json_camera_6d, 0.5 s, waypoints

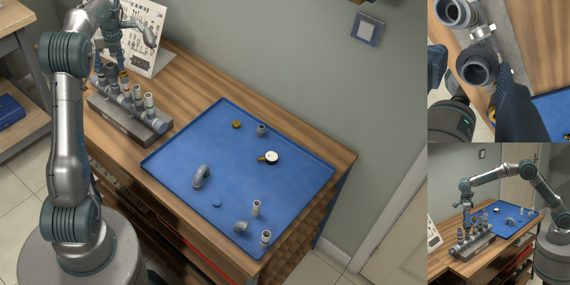R -338 -268 1493, -1 63 78, 98 -13 12, 65. Base. Camera 1209, 1 -63 -78
{"arm": {"position": [-0.338, -0.268, 1.493], "rotation": [-0.174, -0.768, 0.617, 0.985, -0.128, 0.118], "gripper": 0.065}, "base": [0.000, 0.000, 0.000]}

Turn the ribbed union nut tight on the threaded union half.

{"arm": {"position": [-0.338, -0.289, 1.476], "rotation": [-0.381, -0.722, 0.577, 0.924, -0.290, 0.248], "gripper": 0.065}, "base": [0.000, 0.000, 0.000]}
